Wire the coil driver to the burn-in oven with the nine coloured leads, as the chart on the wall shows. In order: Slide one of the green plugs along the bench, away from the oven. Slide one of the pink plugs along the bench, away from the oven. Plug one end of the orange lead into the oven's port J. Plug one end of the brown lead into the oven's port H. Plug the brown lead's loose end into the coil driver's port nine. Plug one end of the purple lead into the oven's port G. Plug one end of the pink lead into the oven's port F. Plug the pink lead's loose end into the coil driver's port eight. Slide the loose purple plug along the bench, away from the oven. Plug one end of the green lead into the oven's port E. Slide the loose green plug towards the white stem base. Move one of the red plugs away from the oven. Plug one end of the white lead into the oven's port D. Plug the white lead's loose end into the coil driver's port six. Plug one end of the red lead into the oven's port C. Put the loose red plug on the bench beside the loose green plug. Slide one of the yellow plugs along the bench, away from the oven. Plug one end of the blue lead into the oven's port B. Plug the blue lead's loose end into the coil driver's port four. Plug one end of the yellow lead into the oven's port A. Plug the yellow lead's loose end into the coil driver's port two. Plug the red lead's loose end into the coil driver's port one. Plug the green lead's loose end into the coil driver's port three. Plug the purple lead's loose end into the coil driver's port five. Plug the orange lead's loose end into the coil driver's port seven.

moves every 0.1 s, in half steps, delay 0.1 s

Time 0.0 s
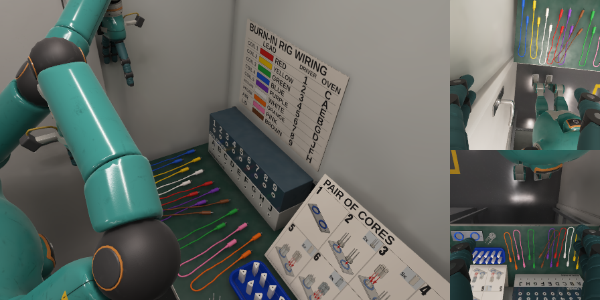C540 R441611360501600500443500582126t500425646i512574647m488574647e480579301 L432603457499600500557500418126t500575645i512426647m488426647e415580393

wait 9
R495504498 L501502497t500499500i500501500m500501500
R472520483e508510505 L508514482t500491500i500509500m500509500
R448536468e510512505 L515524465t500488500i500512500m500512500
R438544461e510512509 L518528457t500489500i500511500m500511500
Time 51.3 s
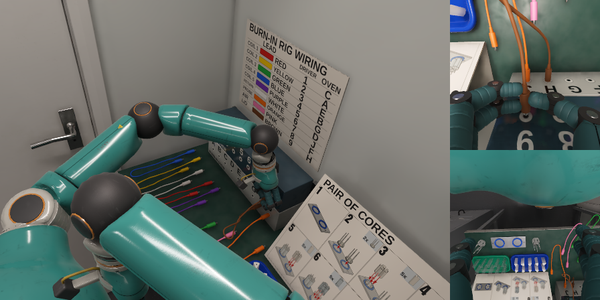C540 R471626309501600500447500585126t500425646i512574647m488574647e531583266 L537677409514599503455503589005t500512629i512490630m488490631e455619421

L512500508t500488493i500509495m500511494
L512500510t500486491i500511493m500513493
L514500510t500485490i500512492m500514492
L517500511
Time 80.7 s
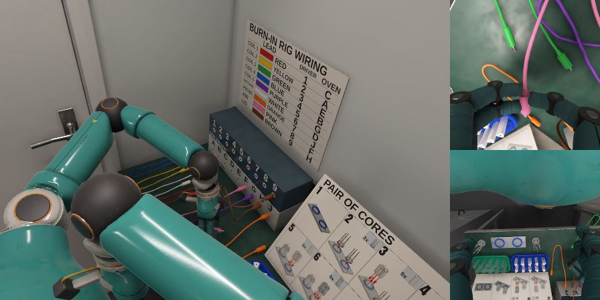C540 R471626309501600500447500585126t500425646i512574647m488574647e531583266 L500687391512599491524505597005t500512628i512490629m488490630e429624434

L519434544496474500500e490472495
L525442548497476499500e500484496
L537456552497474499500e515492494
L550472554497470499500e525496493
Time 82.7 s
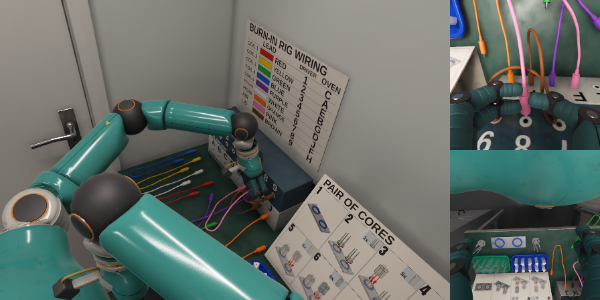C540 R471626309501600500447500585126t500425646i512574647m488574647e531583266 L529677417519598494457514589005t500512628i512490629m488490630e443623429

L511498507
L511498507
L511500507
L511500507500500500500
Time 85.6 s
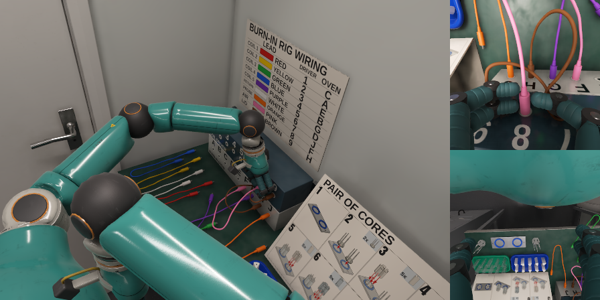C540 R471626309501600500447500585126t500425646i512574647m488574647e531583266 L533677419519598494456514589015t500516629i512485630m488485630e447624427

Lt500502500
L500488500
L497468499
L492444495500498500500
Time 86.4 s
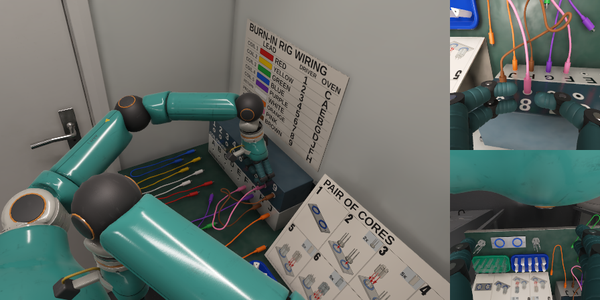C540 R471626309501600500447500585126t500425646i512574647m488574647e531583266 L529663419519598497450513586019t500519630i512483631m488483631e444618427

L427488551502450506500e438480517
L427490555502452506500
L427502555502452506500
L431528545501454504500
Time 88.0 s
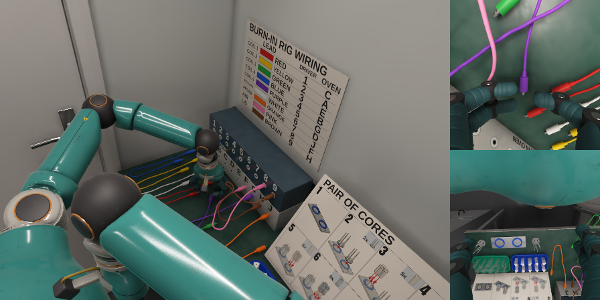C540 R471626309501600500447500585126t500425646i512574647m488574647e531583266 L497696432505599512401503517018t500518630i512483631m488483631e420624436

hold
L502498499
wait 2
L503502501
L503518503500500494500
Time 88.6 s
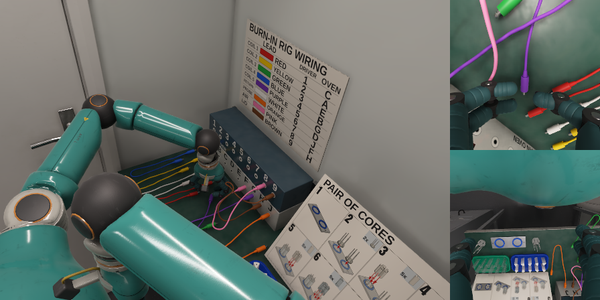C540 R471626309501600500447500585126t500425646i512574647m488574647e531583266 L497696432505599512401503517018t500518630i512483631m488483631e421624436

L503536503498498488500
L501542504498498490500
L501538504500500494500
L500534500
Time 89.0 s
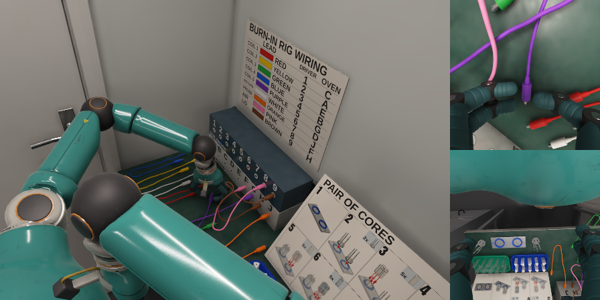C540 R471626309501600500447500585126t500425646i512574647m488574647e531583266 L498703433512599511402510516018t500518630i512483631m488483631e419627437

L500528500
L500516500
hold
hold
hold
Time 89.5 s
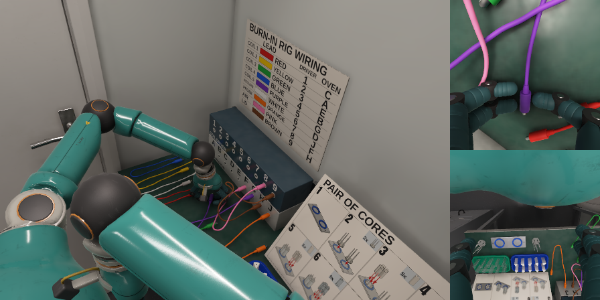C540 R471626309501600500447500585126t500425646i512574647m488574647e531583266 L498708433512599511402510516017t500517628i512483631m488483631e419629437

Lt500498502i500505500m500505500
Lt500497501
L502506499t500497501i500505500m500506500
Lt500497501i500505500m500506500
Lt500502501i500505500m500501500
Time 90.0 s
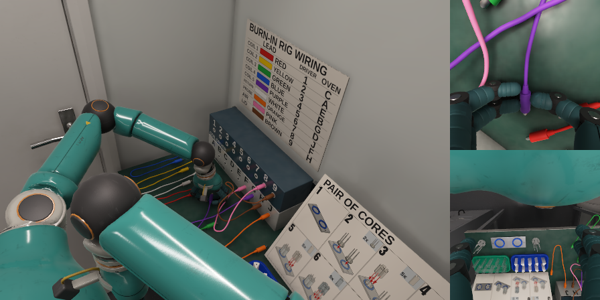C540 R471626309501600500447500585126t500425646i512574647m488574647e531583266 L498708433512599511402510516009t500514629i512488631m488488631e419629437

L500508500i500505500m500500499
Lt500499499i500502499m500504498
Lt500492496i500506496m500509495
Lt500486493i500510494m500513493
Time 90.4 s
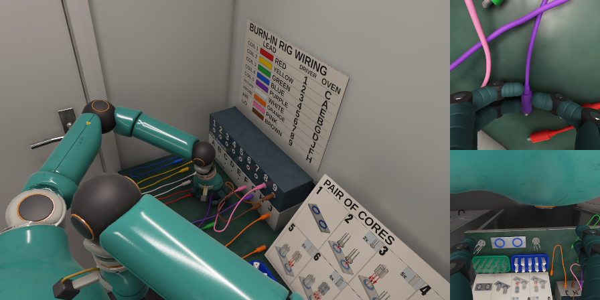C540 R471626309501600500447500585126t500425646i512574647m488574647e531583266 L498708433512599511402511516008t500515628i512491630m488490631e420629437

Lt500485492i500511494m500513493
Li500511494m500513493
hold
Lt500486492m500514493
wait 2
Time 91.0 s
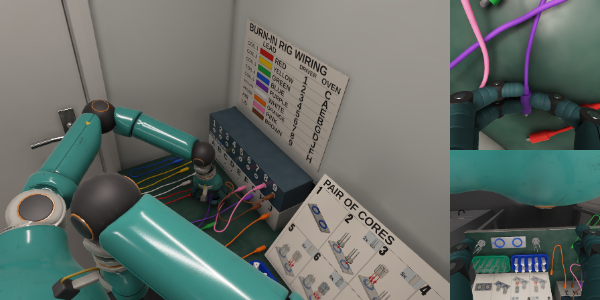C540 R471626309501600500447500585126t500425646i512574647m488574647e531583266 L498708433512599511402510516005t500513628i512492630m488491630e419629437

hold
L486490497
L469482490499500503500
L451482482500502504500i500511494m500513493
L434492473500502506500t500489494i500509495m500511494
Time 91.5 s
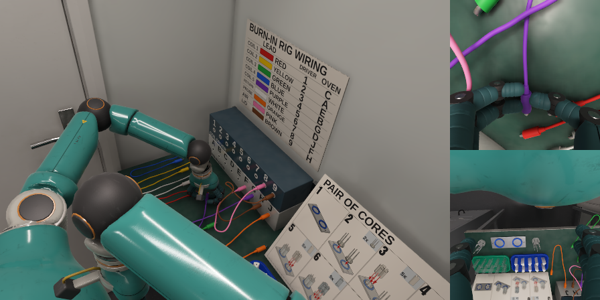C540 R471626309501600500447500585126t500425646i512574647m488574647e531583266 L493705431511599511402509516005t500513629i512492630m488491631e416628437

L431500464500502506500
L438506459500502506500i500509495
L455512466500502506500
L472518476
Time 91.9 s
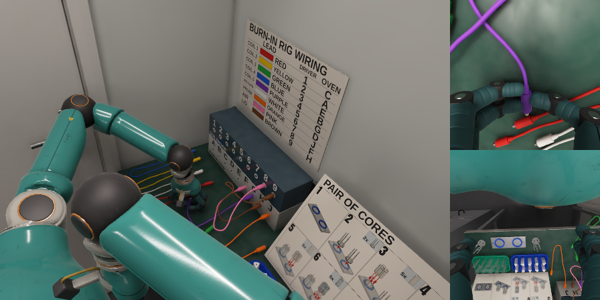C540 R471626309501600500447500585126t500425646i512574647m488574647e531583266 L479706424507599511402505518005t500513629i512492630m488491631e407626437

L485514489499500503500
hold
Lt500488493i500510495m500512494
L500504500t500486492i500511494m500513493
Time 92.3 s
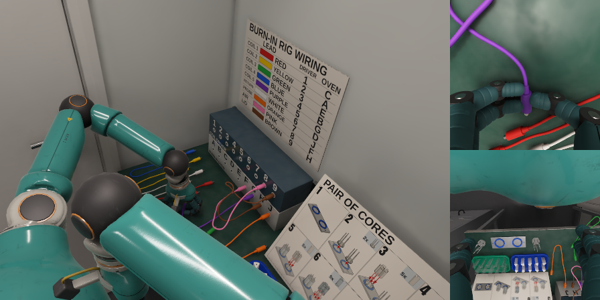C540 R471626309501600500447500585126t500425646i512574647m488574647e531583266 L476707421506599511402504518005t500513629i512492630m488491631e405626437

Lt500485491i500512493m500514492
hold
hold
L500500500
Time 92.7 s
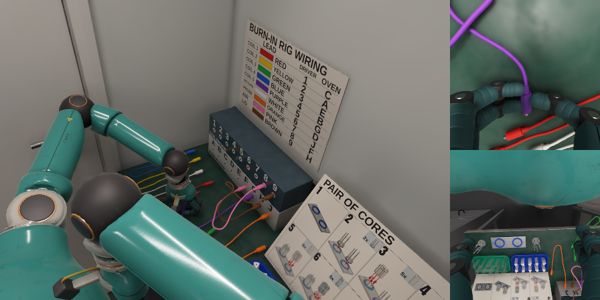C540 R471626309501600500447500585126t500425646i512574647m488574647e531583266 L476707421506599511402504518005t500513629i512492630m488491631e405626437

hold
hold
hold
hold
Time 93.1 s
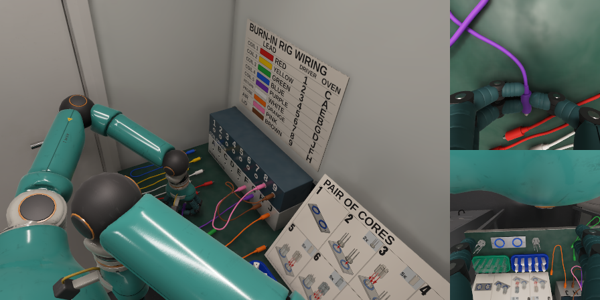C540 R471626309501600500447500585126t500425646i512574647m488574647e531583266 L476707421505599511402503518005t500513629i512492630m488491631e405626437

Lt500486492i500511494m500513493
Lt500493496i500503497m500505496
Lt500502500i500495500m500496499
Lt500505501i500492500m500493500
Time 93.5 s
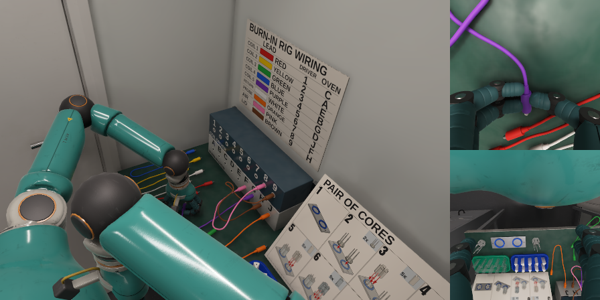C540 R471626309501600500447500585126t500425646i512574647m488574647e531583266 L476707421505599511402503518005t500513629i512491630m488490631e405626437

Li500492500m500492500
Lt500504500
Lt500502500i500498500m500498500
hold
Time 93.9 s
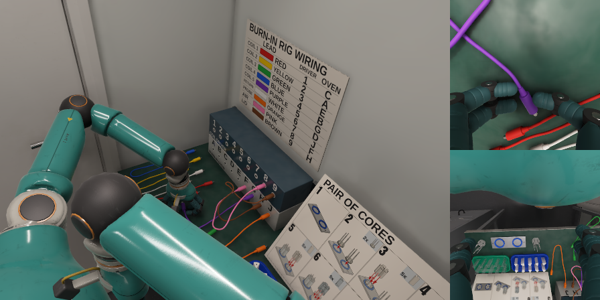C540 R471626309501600500447500585126t500425646i512574647m488574647e531583266 L476707421506599511402503518018t500518629i512483630m488483631e405626437

L499492498
L499474496500502500500t500499500i500500501
L499464479500508500500
L501464451500520500500
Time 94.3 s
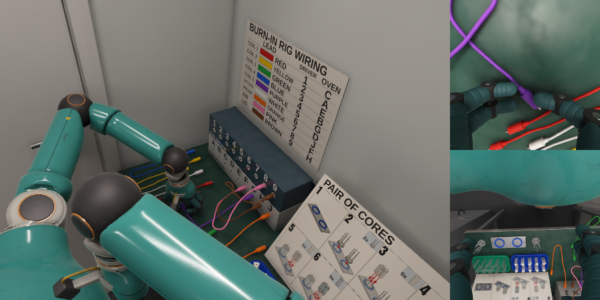C540 R471626309501600500447500585126t500425646i512574647m488574647e531583266 L476704421506599511402504519018t500518629i512483631m488483631e405625437

L509470428500530500500i500501500
L519480418501532502500
L534490419501534502500
L549502424500536500500e583504494
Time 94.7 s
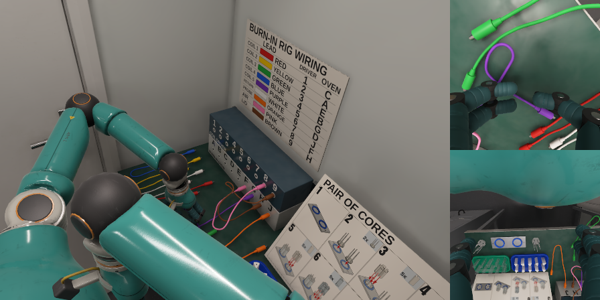C540 R471626309501600500447500585126t500425646i512574647m488574647e531583266 L479698405508599510409503540017t500517629i512483631m488483631e410624437

L560508450500536500500e580508491
L569510485500538500500e561512492
L564510510500536500500
L546506521500526500500
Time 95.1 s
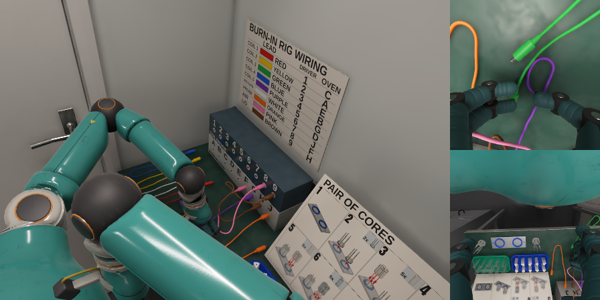C540 R471626309501600500447500585126t500425646i512574647m488574647e531583266 L493700397510599507423503564017t500517629i512483631m488483631e426626436

L528504517500514500500
L512502508499506498500
hold
hold
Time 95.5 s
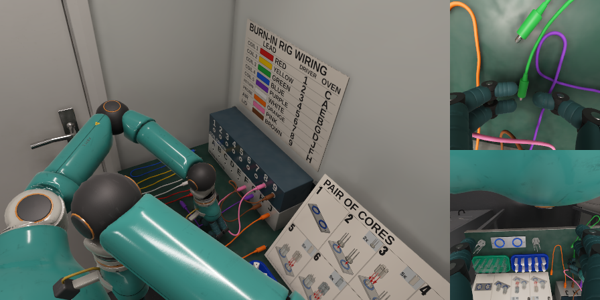C540 R471626309501600500447500585126t500425646i512574647m488574647e531583266 L498701400511599506430503572017t500517629i512483631m488483631e429628435

hold
hold
hold
L498500501
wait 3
L501506497501510502500
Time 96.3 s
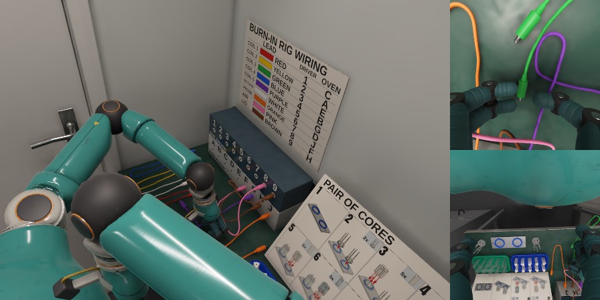C540 R471626309501600500447500585126t500425646i512574647m488574647e531583266 L498701400511599506430504571017t500517629i512483631m488483631e429628435

L504514494501520502500
L504522494500518500500
L501528497500512500500
L500528500
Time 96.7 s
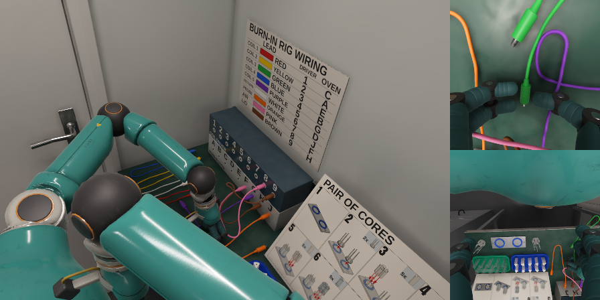C540 R471626309501600500447500585126t500425646i512574647m488574647e531583266 L498704399511599505439503579017t500517629i512483631m488483631e430629435

L500524500
L500514500
hold
L498506501i500499501
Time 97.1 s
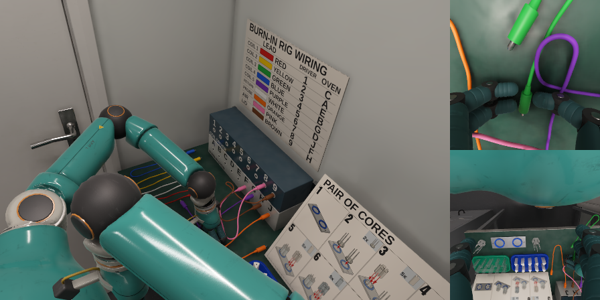C540 R471626309501600500447500585126t500425646i512574647m488574647e531583266 L498708399511599505440503580017t500517629i512484630m488483631e430632435

hold
Lt500497500i500503501m500504500
Lt500496500i500504501m500505500
L498506501m500505500
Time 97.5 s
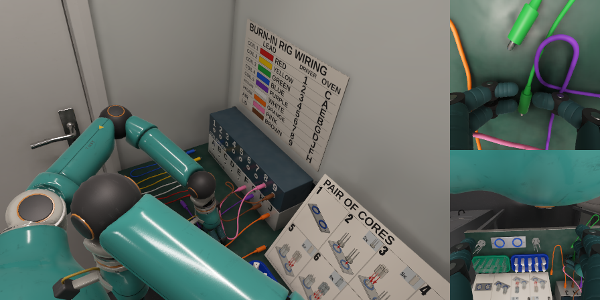C540 R471626309501600500447500585126t500425646i512574647m488574647e531583266 L499708399511599505440503580014t500516629i512485630m488485631e431632435

Lt500496500i500504501m500505500
Lt500502500i500504501m500500499
L496508501m500499499
Lt500501500i500499501m500501499
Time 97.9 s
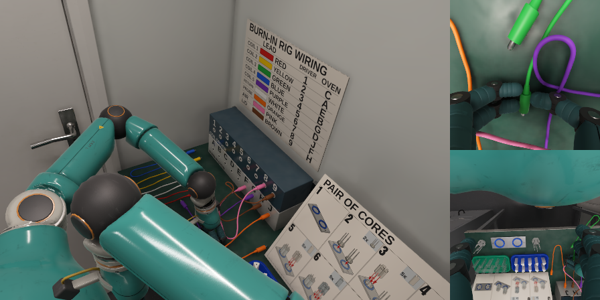C540 R471626309501600500447500585126t500425646i512574647m488574647e531583266 L499708398511599505440503580010t500515629i512490629m488487631e431632435

Lt500494498i500503499m500506498
L497506503t500488494i500507496m500511495
Lt500485491i500510495m500513493
L498506501t500486492i500510495
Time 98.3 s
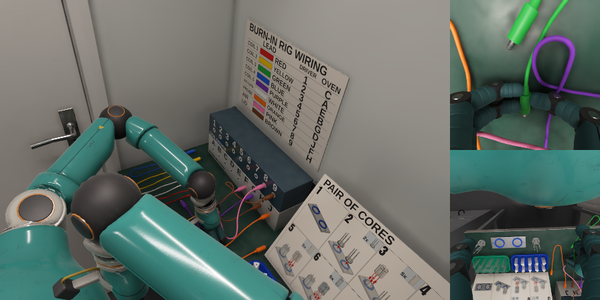C540 R471626309501600500447500585126t500425646i512574647m488574647e531583266 L499708399511599504440503580006t500513628i512491628m488489630e431632435

hold
L498508501m500512493
Li500511495m500513494
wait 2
L498482501
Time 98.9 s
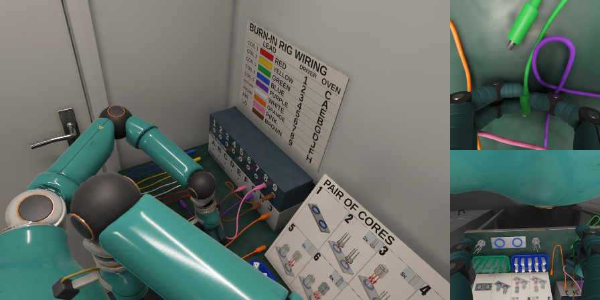C540 R471626309501600500447500585126t500425646i512574647m488574647e531583266 L499708399511599504440503580005t500512628i512491629m488490630e431632435

L494464502500500500500
L488448509499502498500t500486491i500511494m500513493
L478444517497504497500
L467456538497504497500
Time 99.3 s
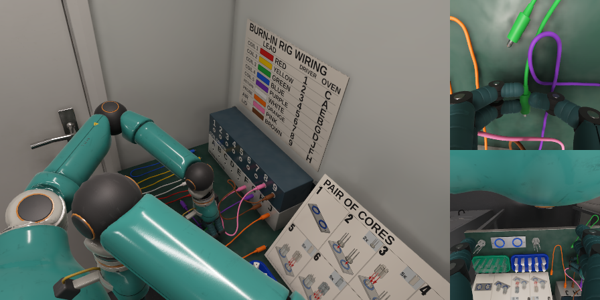C540 R471626309501600500447500585126t500425646i512574647m488574647e531583266 L497701399512599504440504580005t500512628i512491629m488490630e428629436

L462474559497506497500
L467488572
L476494577499502498500
L489498579497504499500
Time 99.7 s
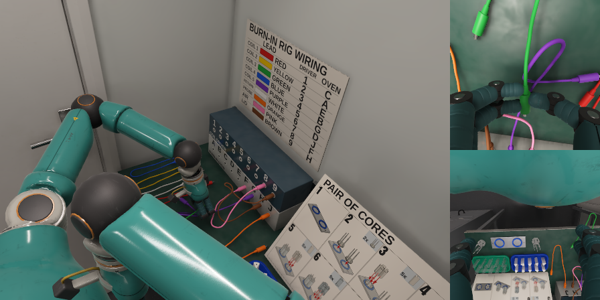C540 R471626309501600500447500585126t500425646i512574647m488574647e531583266 L490694411514599501443507582005t500512628i512491629m488490630e413625437

L500500581
L510504579500502500500e496498500
L522506575499504498500
L536506568
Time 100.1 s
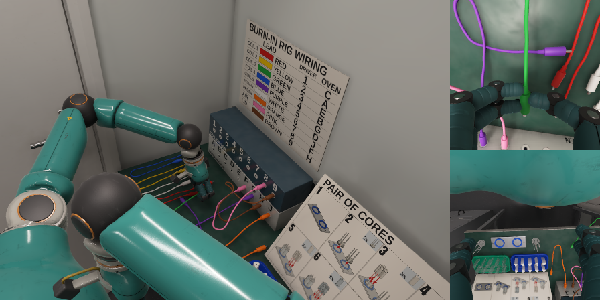C540 R471626309501600500447500585126t500425646i512574647m488574647e531583266 L491695430515599499446509583005t500512628i512491629m488490630e407625437

L548510559497504499500
L562514545497506497500
L568516532497506497500
L560514523499504496500
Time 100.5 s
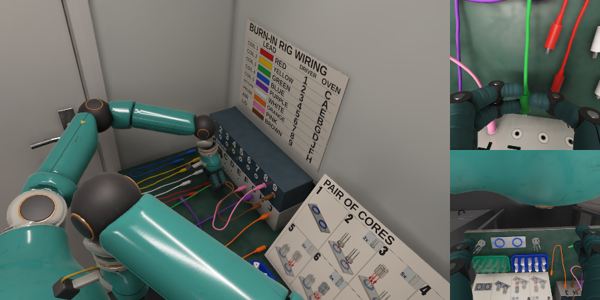C540 R471626309501600500447500585126t500425646i512574647m488574647e531583266 L502697442517599496449512585005t500512628i512491629m488490630e417629437

L546510515
L526506507
hold
hold
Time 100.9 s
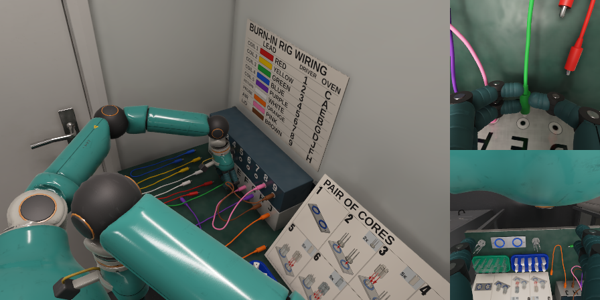C540 R471626309501600500447500585126t500425646i512574647m488574647e531583266 L510699445518598495450513586005t500512628i512491629m488490630e426633436

hold
L503500501500502500500
L506500504e507492497
L510498505498502501500e511494496
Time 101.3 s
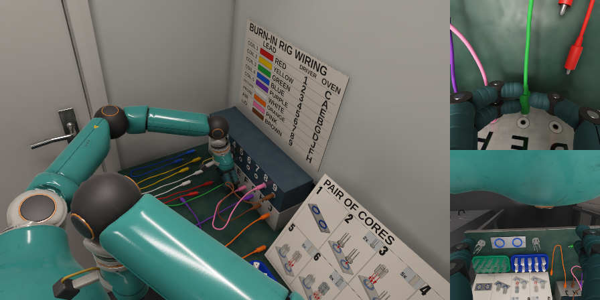C540 R471626309501600500447500585126t500425646i512574647m488574647e531583266 L511699445518598495451513586005t500512628i512491629m488490630e427633436

L512498504
L510502505
L510500505
L508498505
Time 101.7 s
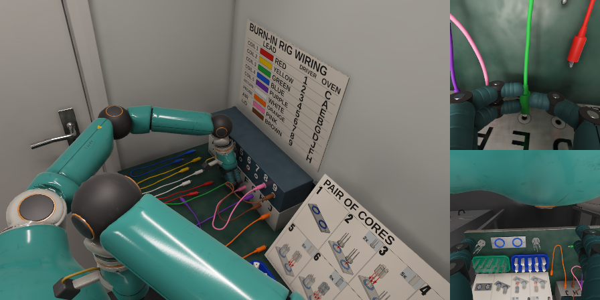C540 R471626309501600500447500585126t500425646i512574647m488574647e531583266 L513699446518598494452514586005t500512628i512491629m488490630e430632435

L508498505
L511498507
L512498508
L514498510
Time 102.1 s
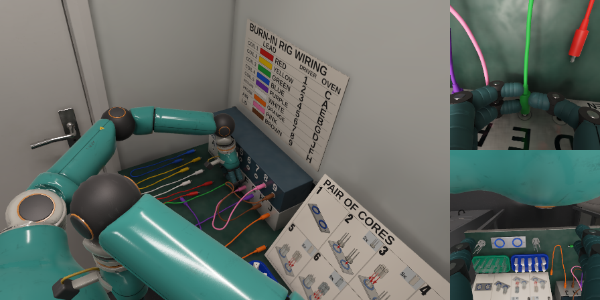C540 R471626309501600500447500585126t500425646i512574647m488574647e531583266 L514699447517598494452514586005t500512628i512491630m488489630e432633435

L515498511
L518498513
L518498513
L514498510
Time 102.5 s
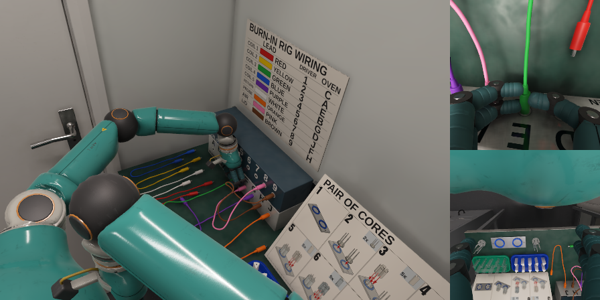C540 R471626308501600500447500585126t500425646i512574647m488574647e531583266 L516699448517598494452514587005t500512628i512491630m488489630e434633434

hold
L509498507
L507498506
L503498503499500498500
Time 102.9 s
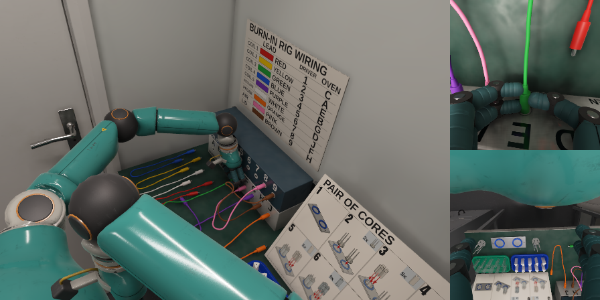C540 R471626309501600500447500585126t500425646i512574647m488574647e531583266 L516699448517598494452514587005t500512628i512491630m488489630e434634434

L500498500
L498500501
L500500500
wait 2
Lt500486492
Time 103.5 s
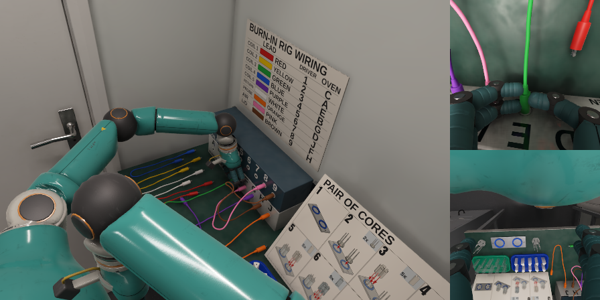C540 R471626309501600500447500585126t500425646i512574647m488574647e531583266 L516699447518598494452514586005t500512628i512491630m488489631e433633435

Lt500492495i500506496m500508495
Lt500501499i500498499m500499498
Lt500506501i500493501m500494500
Lt500506501i500492501m500494500
Lt500505501i500493501m500495500
Li500497500m500498500
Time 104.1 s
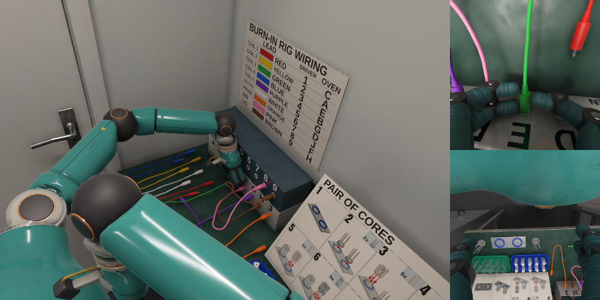C540 R471626309501600500447500585126t500425646i512574647m488574647e531583266 L516699447518598494452514586016t500517629i512484630m488484630e433633435

Lt500500501
L497494499t500499500i500501500
L493474498500504500500t500499500
L485460495500512500500
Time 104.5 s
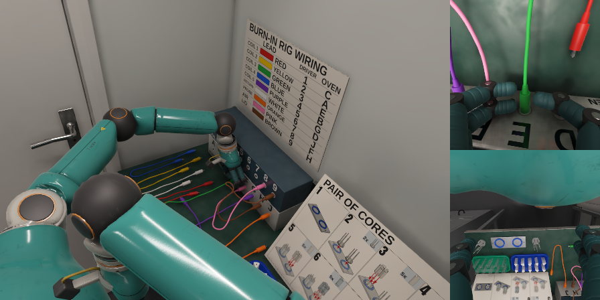C540 R471626309501600500447500585126t500425646i512574647m488574647e531583266 L516699447518598494452514586018t500518630i512483630m488483630e433633435

L467464485503530501500
L448474475504546500500
L435480469505554502500e441478509
L431486459503558503500
